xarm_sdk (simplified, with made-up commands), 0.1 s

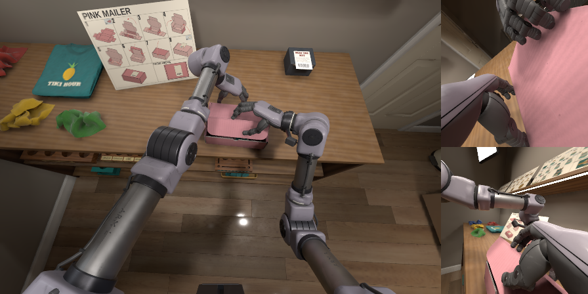R 499 -69 1019, -4 69 -72, 70 54 47, 51, tips 15 14 124, 23 80 126, 5 80 125, -14 80 122, -35 80 109. L 653 -45 927, 3 0 -100, 1 100 0, 86, tips 15 4 125, 25 -97 125, 5 -98 125, -15 -97 122, -38 -96 106. Base. Head 0 69. Camera 216 0 1526, 36 0 -93, 0 -100 0
right.set_servo_cartesian([498.8, -69.3, 1019.0, 146.9, -30.1, 145.6])
right.set_gripper_position(454)
right.move_thumb(15.0, 13.6, 124.0)
right.move_index(23.5, 79.7, 125.6)
right.move_middle(5.0, 79.9, 125.4)
right.move_ring(-13.8, 80.3, 121.9)
right.move_little(-35.0, 80.1, 109.0)
left.set_servo_cartesian([653.2, -44.9, 927.2, -179.9, 1.5, 179.3])
left.set_gripper_position(761)
left.move_thumb(14.8, 3.6, 124.6)
left.move_index(25.1, -96.8, 125.2)
left.move_middle(5.0, -97.8, 125.3)
left.move_ring(-15.3, -97.4, 122.1)
left.move_little(-38.4, -96.1, 106.3)
base.move(0.0, 0.0, 0.0)
head.move(0.1, 68.7)

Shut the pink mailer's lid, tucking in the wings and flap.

right.set_servo_cartesian([500.6, -73.4, 1012.9, 144.8, -26.5, 146.6])
right.set_gripper_position(449)
right.move_thumb(14.1, 13.7, 123.9)
right.move_index(23.5, 79.5, 125.7)
right.move_middle(5.0, 79.7, 125.6)
right.move_ring(-14.2, 79.9, 121.9)
right.move_little(-34.6, 80.2, 108.9)
left.set_servo_cartesian([651.1, -48.9, 927.2, -179.9, 1.0, 179.3])
left.set_gripper_position(759)
left.move_thumb(14.9, 3.2, 124.6)
left.move_index(25.2, -96.7, 125.2)
left.move_middle(5.0, -97.7, 125.4)
left.move_ring(-15.7, -97.5, 122.1)
left.move_little(-38.3, -96.2, 106.3)
base.move(0.1, -0.1, 0.0)
